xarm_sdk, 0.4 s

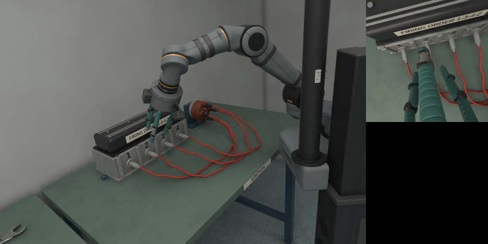R 143 625 165, 31 39 -87, 94 -23 24, 60. Base. Camera -711 444 544, 92 8 -38, 4 -99 -13
arm.set_servo_cartesian([142.6, 625.0, 164.8, 164.4, -25.7, 83.5])
arm.set_gripper_position(401)
base.move(0.0, 0.0, 0.0)

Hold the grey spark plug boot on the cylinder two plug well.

finish()
